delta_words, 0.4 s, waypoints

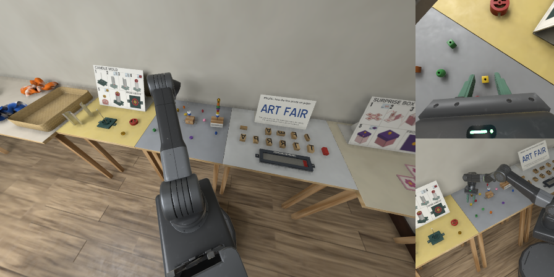R -321 688 802, -45 86 -23, -46 0 89, 44. Base. Camera 733, 0 77 63, 100 0 0

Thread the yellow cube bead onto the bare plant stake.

R down 26 ccw 1 B500500500
